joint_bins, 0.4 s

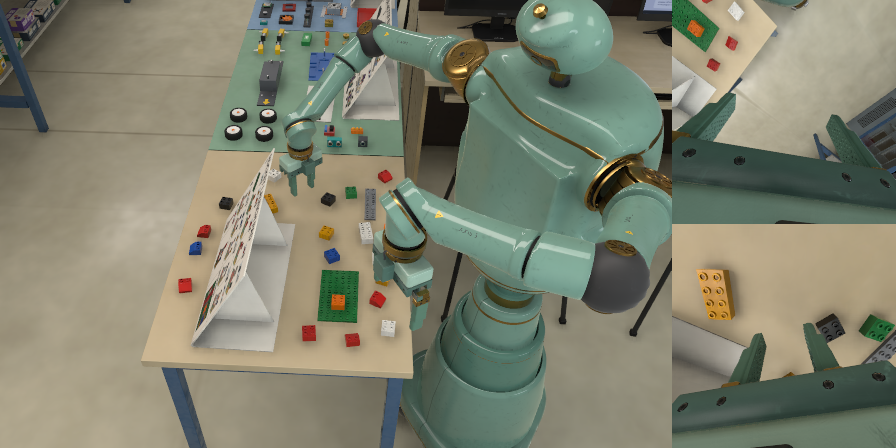R joints 58 79 -91 91 -117 64 78, 341 -509 71, -1 -1 -100, -98 -19 1, 47. L joints 116 34 -106 102 139 -101 95, 450 149 375, 1 0 -100, 0 100 0, 110. Torso joints 425. Base. Camera 851 700 1213, -32 -64 -70, -89 45 0

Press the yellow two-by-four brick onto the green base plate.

136 83 140 42 148 146 113 108 128 128 128 129 128 128 129 255 128 128 128 128
